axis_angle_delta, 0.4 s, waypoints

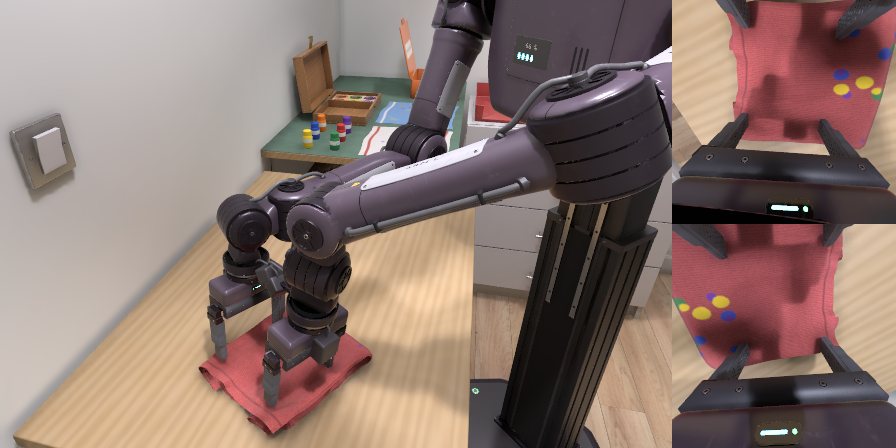R 576 -137 41, 7 2 -100, 97 25 7, 102. L 544 -17 39, 11 -13 -98, -96 -26 -8, 101. Base. Camera 743 447 595, -43 -75 -51, -86 50 -1

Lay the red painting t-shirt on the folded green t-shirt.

right position: -0.6 -0.1 2.9; rotation: -0.67 0.74 -0.01 0.7; gripper: 9.0
left position: -0.7 0.0 3.1; rotation: -0.23 0.97 -0.02 0.7; gripper: 9.4
base: 0.0 0.0 0.0
